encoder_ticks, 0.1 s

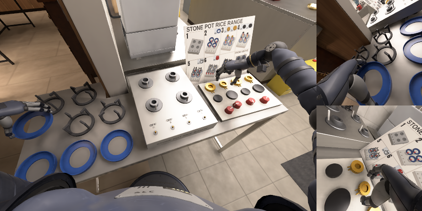R joints 71 43 -64 54 103 -71 -61, 656 -313 54, 0 0 -100, 45 89 0, 60, tips 15 10 124, 24 85 126, 6 85 125, -10 40 66, -21 39 60. L joints 81 119 -94 109 121 -52 -55, 306 527 82, 0 0 -100, -85 52 0, 96, tips 15 24 117, 22 -116 118, 4 -116 120, -12 -111 119, -28 -105 102. Torso joints 645. Base. Camera 122 7 526, 58 5 -82, 9 -100 0
2851,2533,1316,2658,3221,1236,1359,60,15,10,124,24,85,126,6,85,125,-10,40,66,-21,39,60,2965,3399,977,3289,3424,1461,1420,96,15,24,117,22,-116,118,4,-116,120,-12,-111,119,-28,-105,102,645,0,0,2048

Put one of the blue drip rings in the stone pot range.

2848,2532,1317,2655,3222,1239,1355,60,15,10,124,24,85,126,6,84,125,-10,40,66,-21,38,60,2942,3388,1008,3388,3360,1503,1550,96,13,10,122,21,-102,124,5,-110,122,-12,-107,121,-28,-106,101,648,0,0,2048
